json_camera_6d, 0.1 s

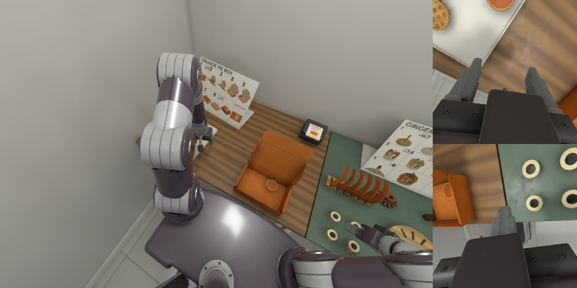R 484 305 596, -9 7 99, 82 57 3, 0. L -65 -14 847, 3 37 93, 99 13 -8, 70. Base. Camera 838, 0 -54 -84
{"right": {"position": [0.484, 0.305, 0.596], "rotation": [0.560, -0.821, 0.107, 0.824, 0.566, 0.033], "gripper": 0.000}, "left": {"position": [-0.065, -0.014, 0.847], "rotation": [0.154, -0.918, 0.365, 0.988, 0.133, -0.081], "gripper": 0.070}, "base": [0.000, 0.000, 0.000]}

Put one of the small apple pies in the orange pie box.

{"right": {"position": [0.484, 0.305, 0.596], "rotation": [0.561, -0.821, 0.108, 0.823, 0.567, 0.033], "gripper": 0.000}, "left": {"position": [-0.117, -0.028, 0.870], "rotation": [0.000, -0.939, 0.343, 1.000, 0.001, 0.003], "gripper": 0.074}, "base": [0.000, 0.000, 0.000]}
